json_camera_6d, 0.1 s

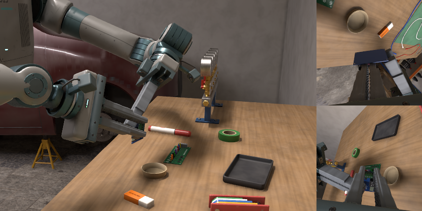R -40 45 763, 70 30 65, -11 94 -32, 19. L -62 40 808, -41 80 -43, 41 -25 -88, 4. Camera 1202, 1 -97 -25
{"right": {"position": [-0.040, 0.045, 0.763], "rotation": [0.708, -0.154, -0.690, -0.107, 0.941, -0.320], "gripper": 0.019}, "left": {"position": [-0.062, 0.040, 0.808], "rotation": [0.811, 0.538, 0.228, 0.413, -0.252, -0.875], "gripper": 0.004}}

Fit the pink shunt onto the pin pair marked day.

{"right": {"position": [-0.041, 0.045, 0.763], "rotation": [0.710, -0.153, -0.688, -0.107, 0.942, -0.319], "gripper": 0.000}, "left": {"position": [-0.059, 0.041, 0.809], "rotation": [0.814, 0.536, 0.225, 0.409, -0.252, -0.877], "gripper": 0.000}}
